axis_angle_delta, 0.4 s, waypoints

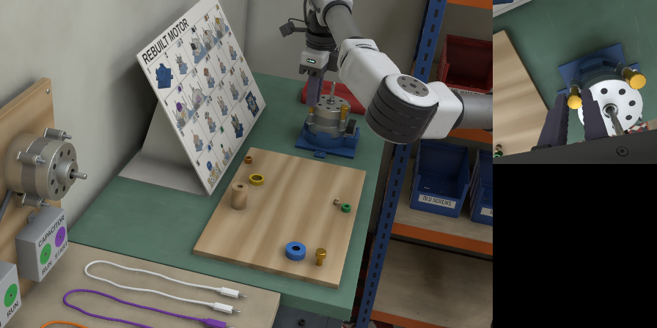R 677 -113 114, 0 0 -100, -23 -97 0, 17. Camera 636 1192 737, 11 -84 -53, -98 -18 8

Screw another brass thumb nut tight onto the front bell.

position: 0.0 0.0 0.0; rotation: 0.00 0.00 -1.00 19.2; gripper: 3.2
